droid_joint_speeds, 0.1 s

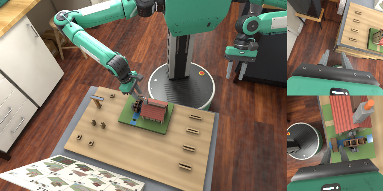R joints 58 86 -70 128 -91 63 -24, 437 -351 69, 16 32 -94, 90 -44 0, 29. L joints 95 39 -91 133 -116 81 77, 494 77 186, 50 -18 -85, -34 -94 0, 40. Torso joints 526. Camera 987 -314 848, -57 -1 -82, 11 99 -9

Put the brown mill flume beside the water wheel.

[0.14, 0.20, 0.21, 0.13, 0.01, 0.14, 0.83, 0.73, 0.00, 0.00, 0.00, 0.00, 0.00, 0.00, 0.00, 0.63, -0.001]
